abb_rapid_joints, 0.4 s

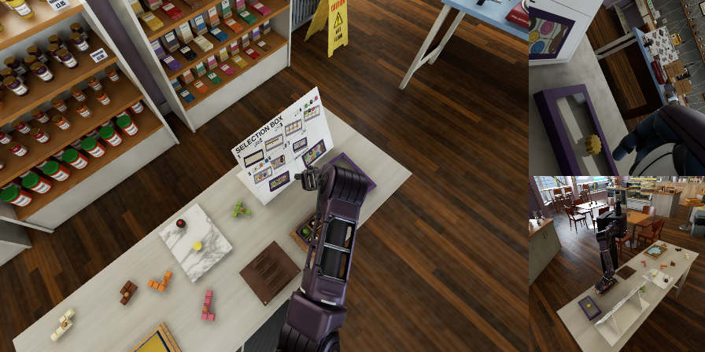R joints -32 109 -41 87 64 -50 118, 157 -670 107, -38 -8 -92, -11 -98 13, 27, tips 13 12 104, 13 67 105, 5 36 62, -8 33 55, -18 33 50. Torso joints 770. Base. Camera 152 -210 1008, 26 -35 -90, -88 -48 -6
MoveAbsJ [-32.2,109.5,-40.5,86.9,63.9,-49.6,118.1], vmax, fine, tool0;
g_MoveTo 27.3;
Set_thumb [12.7,11.7,104.4];
Set_index [12.8,67.0,105.4];
Set_middle [4.9,36.2,62.4];
Set_ring [-8.3,33.3,55.4];
Set_little [-17.8,32.9,49.8];
Set_torso [769.9];
Set_base [0.0,0.0,0.0];

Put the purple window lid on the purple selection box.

MoveAbsJ [-35.1,105.5,-42.5,78.0,55.0,-39.2,105.4], vmax, fine, tool0;
g_MoveTo 28.0;
Set_thumb [12.8,11.2,104.4];
Set_index [12.8,66.9,105.5];
Set_middle [5.1,36.3,62.7];
Set_ring [-8.4,33.2,55.4];
Set_little [-17.5,32.9,49.8];
